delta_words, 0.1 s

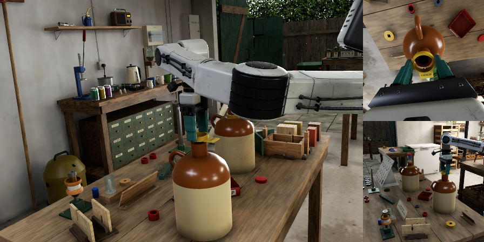R 27 257 879, 0 100 0, 54 0 84, 57. Base. Camera 551, -2 24 97, 100 8 0

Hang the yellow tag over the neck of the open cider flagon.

R down 1 close 9 B500500500
